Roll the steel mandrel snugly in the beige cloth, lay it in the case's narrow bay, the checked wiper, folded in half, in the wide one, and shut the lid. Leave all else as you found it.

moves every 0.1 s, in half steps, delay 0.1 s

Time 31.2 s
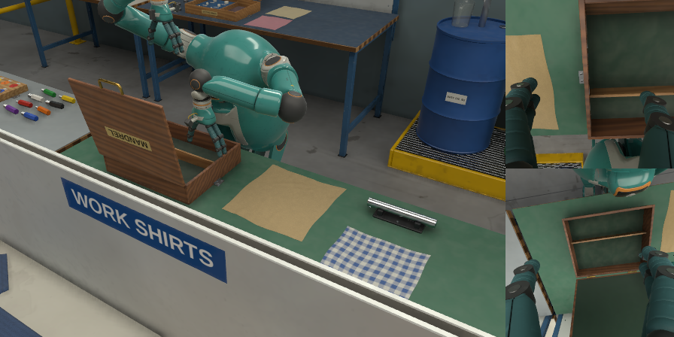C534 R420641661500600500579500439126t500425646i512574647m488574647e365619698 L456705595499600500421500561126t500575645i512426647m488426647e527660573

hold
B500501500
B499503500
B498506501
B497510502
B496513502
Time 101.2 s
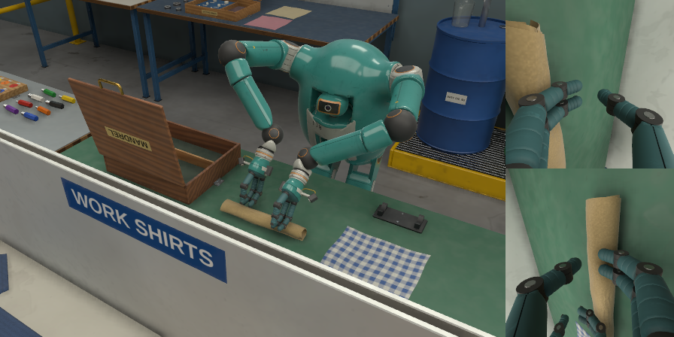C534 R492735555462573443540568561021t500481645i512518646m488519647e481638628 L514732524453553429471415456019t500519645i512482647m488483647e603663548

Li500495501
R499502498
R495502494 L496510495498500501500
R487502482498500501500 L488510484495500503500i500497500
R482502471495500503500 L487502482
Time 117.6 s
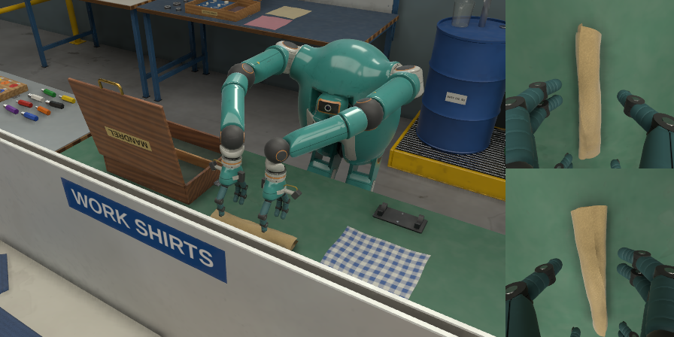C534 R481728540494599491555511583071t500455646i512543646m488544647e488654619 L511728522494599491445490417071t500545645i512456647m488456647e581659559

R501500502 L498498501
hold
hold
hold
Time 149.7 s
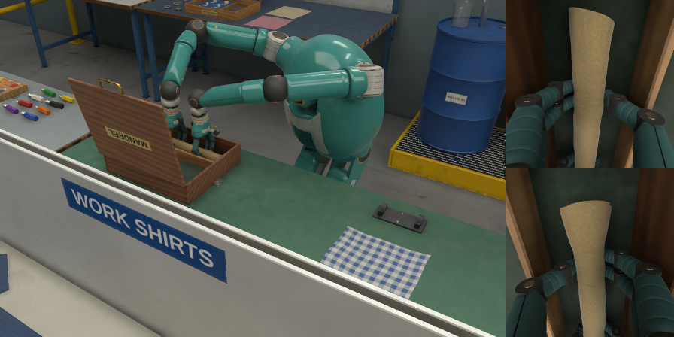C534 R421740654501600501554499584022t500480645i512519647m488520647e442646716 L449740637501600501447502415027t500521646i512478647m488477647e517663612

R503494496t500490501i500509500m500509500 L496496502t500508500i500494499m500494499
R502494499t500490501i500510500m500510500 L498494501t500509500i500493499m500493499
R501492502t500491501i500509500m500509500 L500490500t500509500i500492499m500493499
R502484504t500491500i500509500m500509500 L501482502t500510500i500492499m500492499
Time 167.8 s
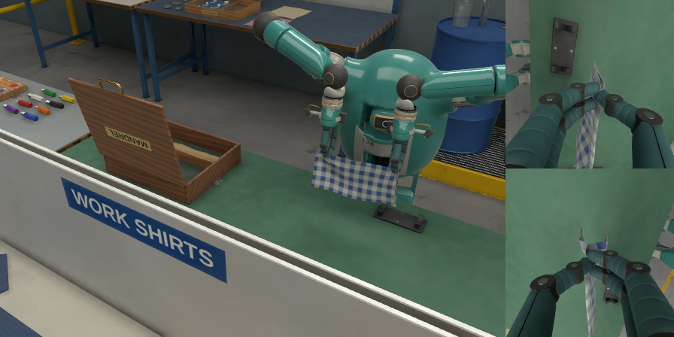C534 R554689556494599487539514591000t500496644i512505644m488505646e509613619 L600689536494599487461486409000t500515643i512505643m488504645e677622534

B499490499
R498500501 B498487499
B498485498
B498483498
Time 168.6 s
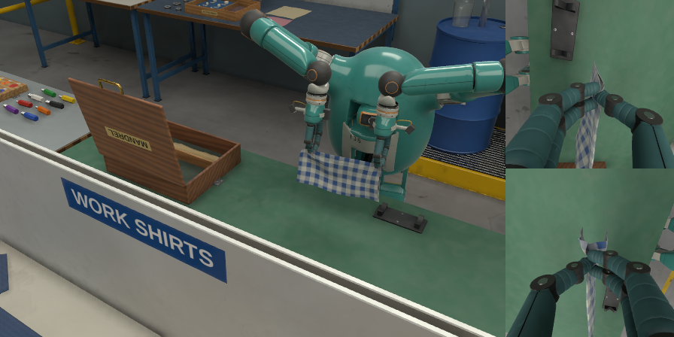C534 R542689563494599487540514590000t500496644i512505644m488505646e498613626 L588689542494599487460486409000t500515643i512505643m488504645e665622540

B497473497
B497472497
B496471496
B496469496
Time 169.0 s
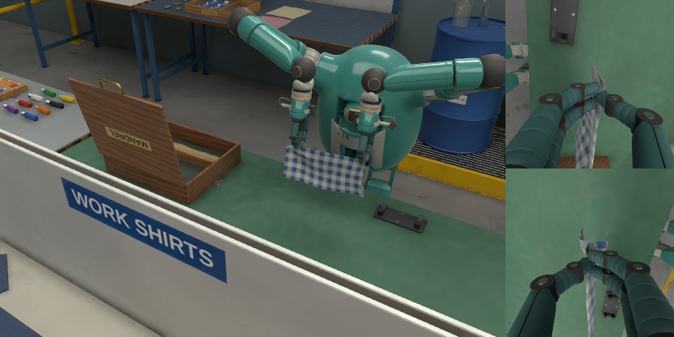C534 R531689570494599487541514590000t500496644i512505644m488505646e488613633 L577689549494599487459486410000t500515643i512505643m488504645e654622546

B496467496
B496466496
B495465496
B495464496
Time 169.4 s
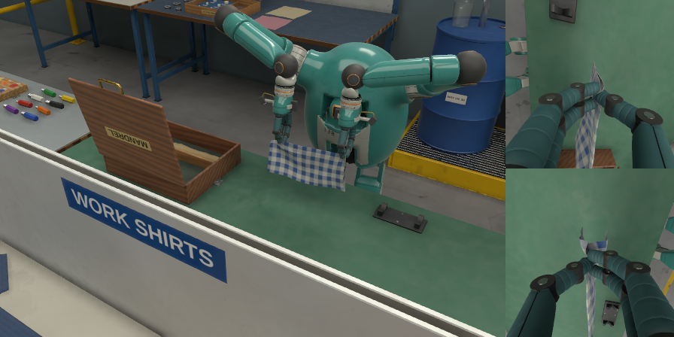C534 R518689578494599487542514590000t500496644i512505644m488505646e476613642 L564689556494599487458486410000t500515643i512505643m488504645e641622552

B495462496
B496461495
B496461495
B495460495
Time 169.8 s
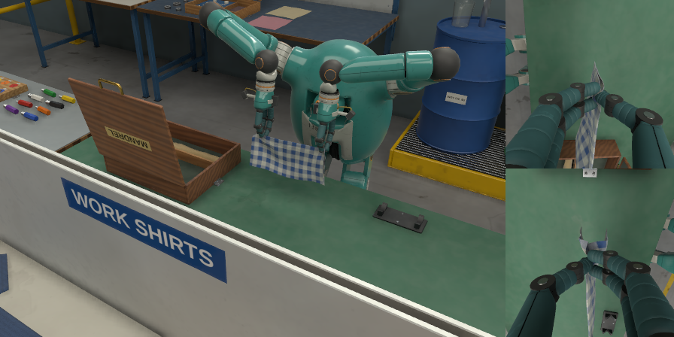C534 R504689588494599487543514589000t500496644i512505644m488505646e462613652 L549689566494599487457486411000t500515643i512505643m488504645e626622561

B495460495
B495460495
B495459495
B495459496
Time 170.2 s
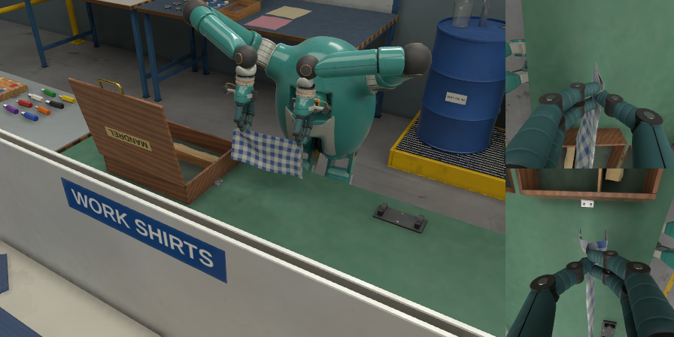C534 R488689598494599487545514588000t500496644i512505645m488505646e447613664 L533689576494599487455486412000t500515643i512505643m488504645e610622569

B495459496
B495459495
B495459495
B495460495
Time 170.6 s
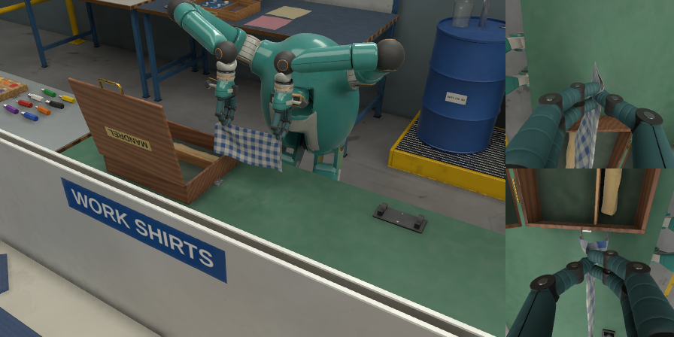C534 R472689609493599487546514588000t500496644i512505645m488505646e432613675 L517689586494599488454486412000t500515643i512505643m488504645e593622579

B495460495
B495461495
B495462496
B495463496
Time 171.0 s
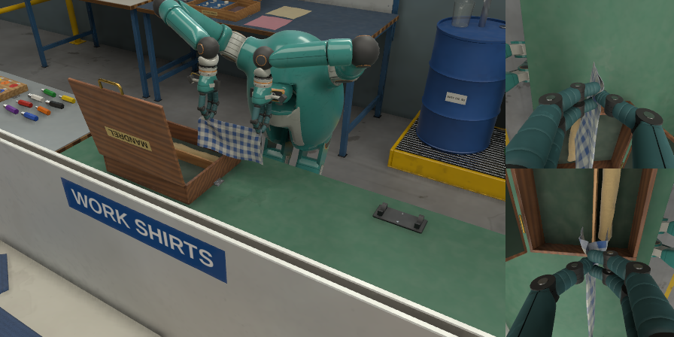C534 R457689621493599488547514587000t500496644i512505645m488505646e418613687 L501689596493599488453486413000t500515643i512505643m488504645e578622588

B495463496
B496464496
B496466496
B496467496
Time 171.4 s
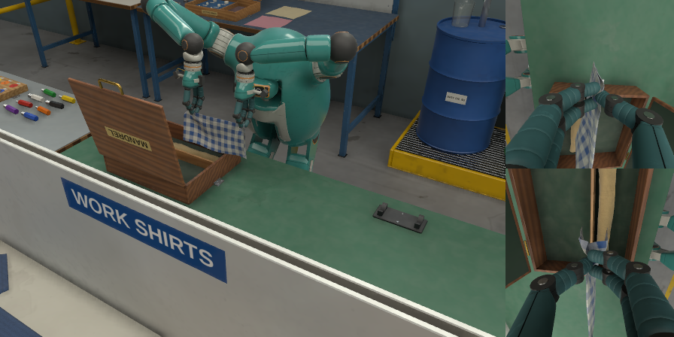C534 R443689631493599488548514586000t500496644i512505645m488505646e405613698 L487689606493599488452486413000t500515643i512505643m488504645e563622597

B496468496
B496470496
B496472496
B497473497
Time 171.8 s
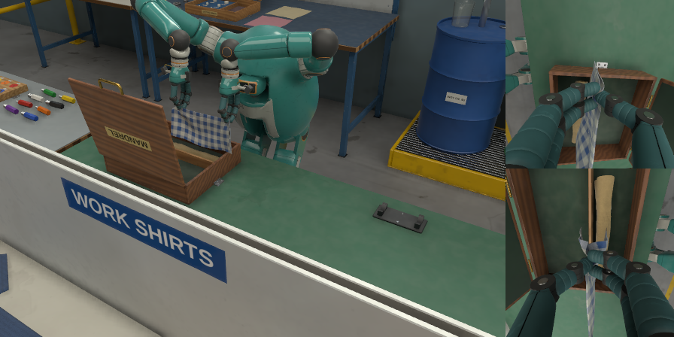C534 R431689640493599488549514586000t500496644i512505645m488505646e394613707 L475689615493599488451486414000t500515643i512505643m488504645e551622605

B497475497
B497477497
B497479498
B498481498
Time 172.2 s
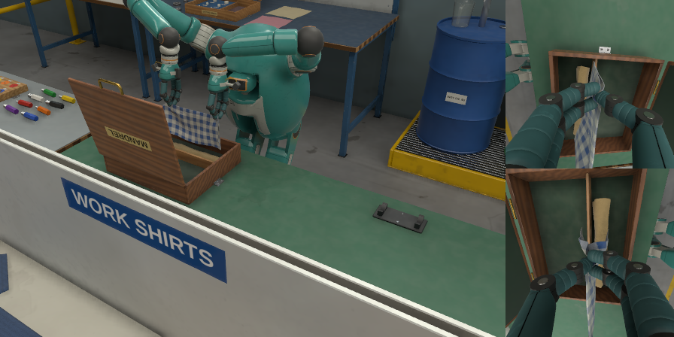C534 R421689647493599488550514585000t500496644i512505645m488505646e385613715 L465689622493599488450486415000t500515643i512505643m488504645e541622611

B498483498
B498485498
B499487499
B499489499
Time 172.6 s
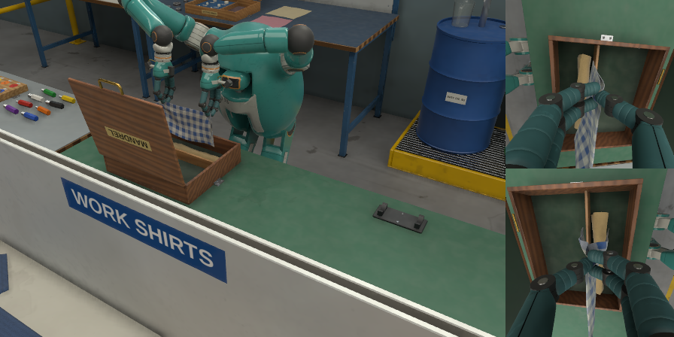C534 R415689653493599488551514585000t500496644i512505645m488505646e379613720 L458689627493599488450486415000t500515643i512505643m488504645e534622615

B499492499
B499494499
B499496499
hold
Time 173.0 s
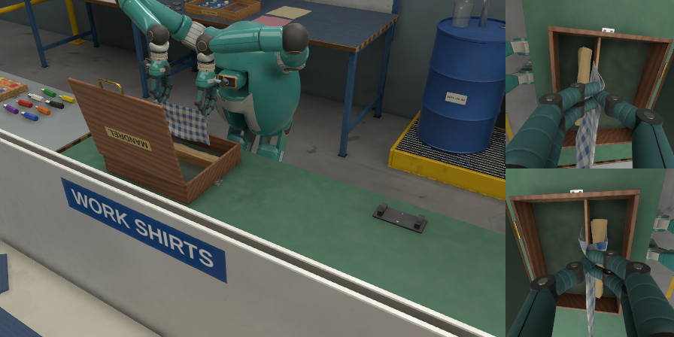C534 R411689655493599488551514585000t500496644i512505645m488505646e376613723 L455689629493599488449486415000t500515643i512505643m488504645e531622617

hold
hold
hold
hold
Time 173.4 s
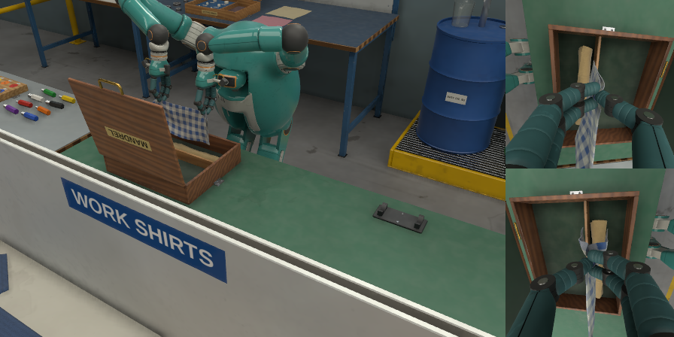C534 R411689655493599488551514585000t500496644i512505645m488505646e375613723 L455689629493599488449486415000t500515643i512505643m488504645e531622618

hold
hold
R504514507502502499500 L502514504502502499500
R506530513505502497500 L503532510505502497500
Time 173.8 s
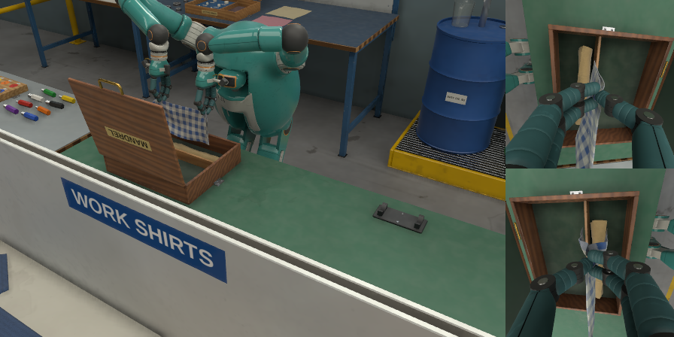C534 R411689656493599488551514585000t500496644i512505644m488505646e375613723 L455689629493599488449486415000t500515643i512505643m488504645e531622618

R507544514506504495500 L503546512507504496500
R506550513506504495500 L502550508505504497500
R503552505 L499550503504502498500
R498548496 L496548495
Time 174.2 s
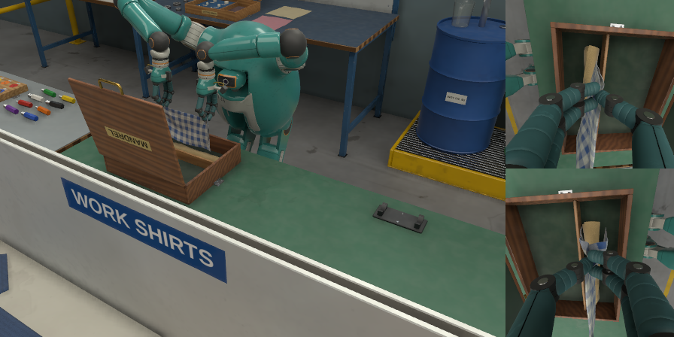C534 R412698659495600492553509584000t500496644i512505644m488505646e374616721 L455698631495600492447490416000t500515643i512505643m488504645e529626616

R489544486498500501500 L489546483
R483542475 L483542475498500501500
R482540471498500501500e505514473 L482538471
R479538470e506512475 L481536469498500501500
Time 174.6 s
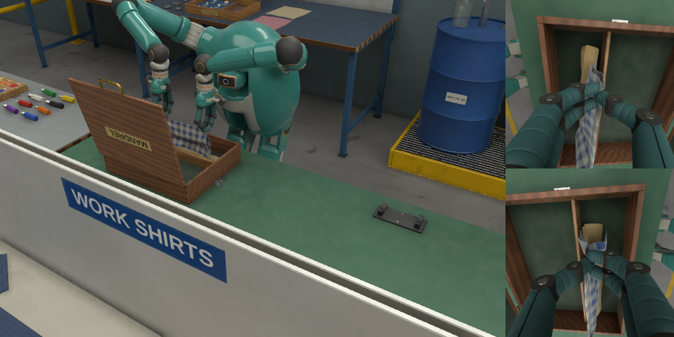C534 R411707656495600492554509584000t500496644i512505644m488505646e373620717 L453707628495600492447491416000t500515643i512505643m488504645e526631614

R479534470e501518475 L481534469e484518494
R479534470e498524477 L481534469498500501500e483516497
R479534470 L480534468
R479536470 L481536469
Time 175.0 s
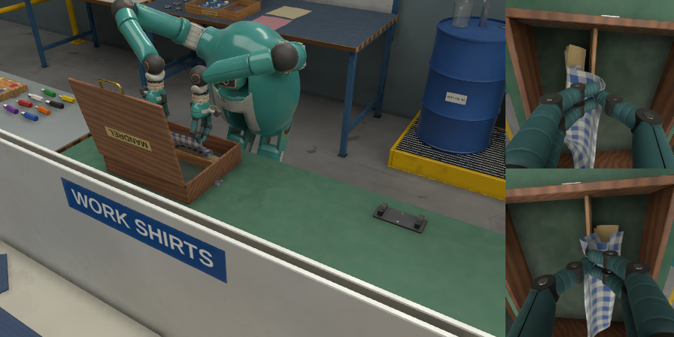C534 R406715649495600492554510584000t500496644i512505644m488505646e374624711 L449715622494599491447490416000t500515643i512505643m488504645e522636612

R479536470499500503500 L481536469
R480536468 L480534468
R480534468 L480534468
R479534470 L480534468
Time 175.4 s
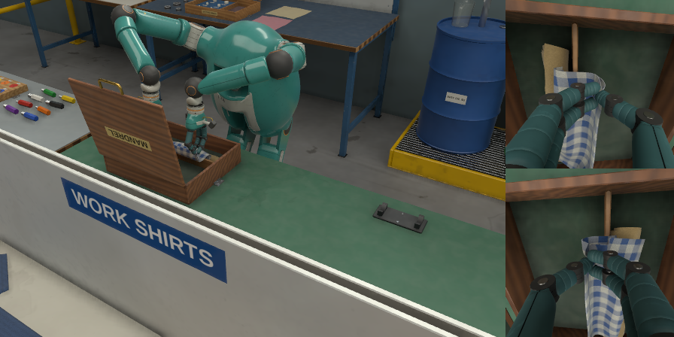C534 R402723642494599491553511584000t500496644i512505644m488505646e374630706 L444723615495599491447490416000t500515643i512505643m488504645e518641611

R478532468 L478532468498500501500
R477532467496500502500 L479532466496500502500
R477532467 L479532466495500504500
R477530467496500502500 L479530466
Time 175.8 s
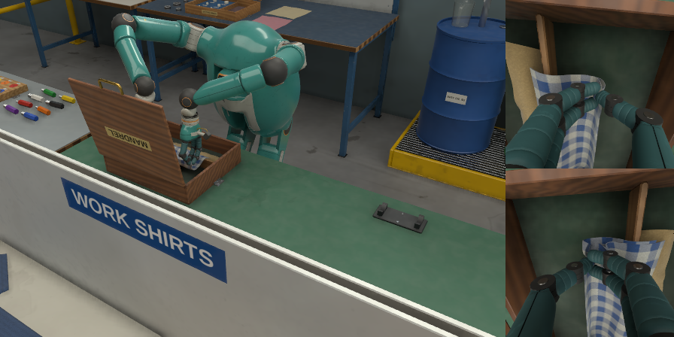C534 R398730635494599490553511584000t500496644i512505644m488505646e375636701 L440730608494599490447489416000t500515643i512505643m488504645e514647611

R477524467495500504500 L477524467496500502500
R477520467 L477518467495500503500
R477514467496500502500 L479514466
R478512468496500502500 L479512466497500504500
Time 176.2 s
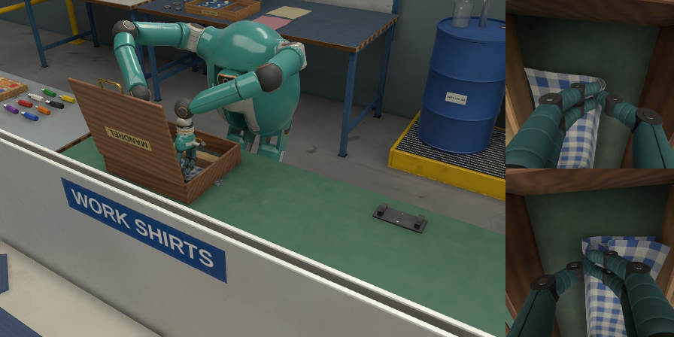C534 R393735628492599488553514584000t500496644i512505644m488505646e376641697 L435735600492599488447485417000t500515643i512505643m488504645e510652611

R480510472 L482510471497500504500
R484508477496500502500 L486508476496500502500
R491504486 L493504486
hold
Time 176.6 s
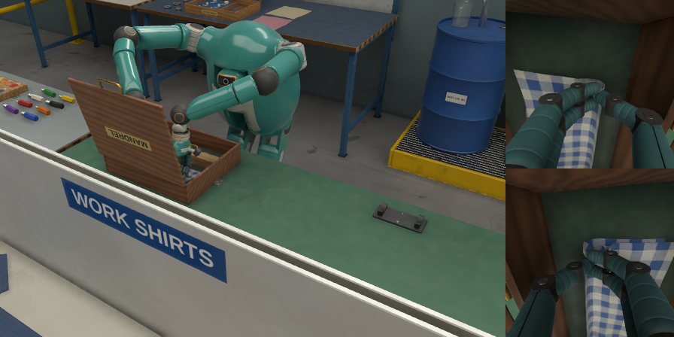C534 R389737621491599486553517583000t500496644i512505645m488505646e377645694 L431737594491599486447483417000t500515643i512505643m488504645e507656612

L500500500
hold
Rt500524485i500485492m500478489 Lm500516490
R496500497495502504500t500516490i500491495m500486492 L498500496495500503500t500484493i500505496m500508494
R496498493490502507500t500500498i500502500m500500498 L496500493490500507500t500495500i500490502m500492500
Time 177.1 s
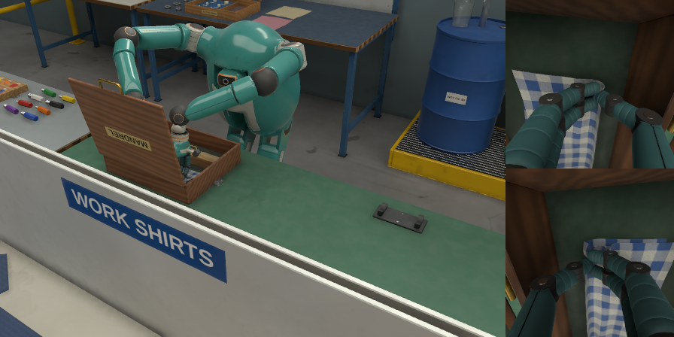C534 R388738621491598485553518583000t500496644i512505645m488505646e377646694 L431738593490598485447482417000t500515643i512505643m488504645e506656612

R495496489484500512500t500488501i500510502m500510500 L497496488483500511500t500502503i500480504m500480502e508482498
R493494486480500514500t500485502i500512503m500512501e507476501 L493494486480500514500t500505503i500479504m500480502e508478498
R492490484477500516500t500485502i500511502m500513501e509472500 L490488485477500516500i500484502m500483501e511480499
R492482484478500513500t500494501i500505501m500506501e506474504 L490482485478500515500i500493501m500493501
